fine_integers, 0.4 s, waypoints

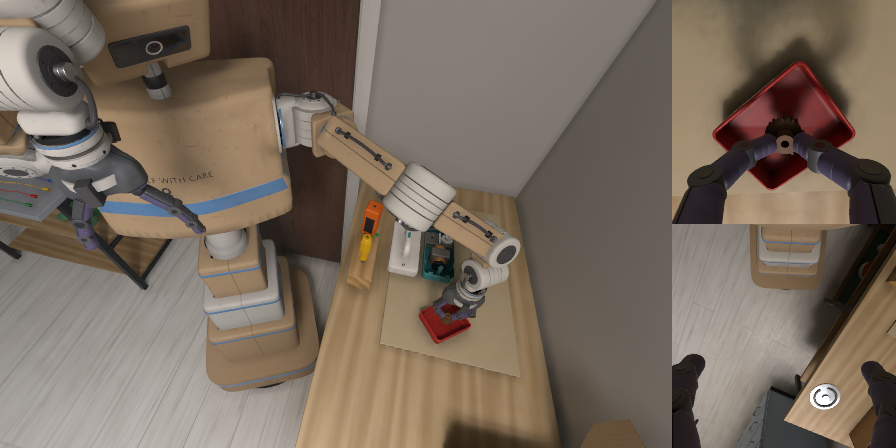R 284 -11 471, 0 0 -100, 0 100 0, 126, tips 0 -74 146, 0 74 147. L 360 576 61, 0 0 -100, 43 90 0, 11, tips 0 15 145, 0 -13 146. Base. Camera 600 197 838, -60 15 -78, 21 98 3
28434,-1147,47131,-19,31374,-5,12610,0,-7439,14612,0,7364,14674,35978,57562,6071,6853,30644,23,1110,0,1502,14550,0,-1268,14622,0,0,0

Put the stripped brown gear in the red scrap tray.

28448,-1131,47123,-18,31378,-16,12610,0,-7436,14613,0,7361,14675,35959,57590,3940,6838,30620,45,0,0,749,14281,0,-8,14095,0,5,2
